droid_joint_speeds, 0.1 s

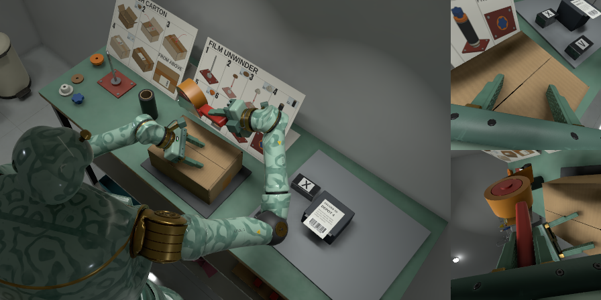R joints 41 51 -13 98 -100 94 16, 504 -251 276, 26 85 -45, -16 -43 -89, 22. L joints 54 -3 -62 84 -147 69 -31, 450 -212 128, 15 -75 -64, -98 -19 0, 70. Torso joints 368. Base. Camera -283 -457 1312, 54 12 -83, 22 -97 1

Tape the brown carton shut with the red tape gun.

[1.30, -0.22, -0.97, -0.55, -0.44, 0.77, 0.17, 1.00, 0.00, 0.00, 0.00, 0.00, 0.01, 0.00, 0.00, 0.36, 0.000, 0.000, 0.000, 0.00]
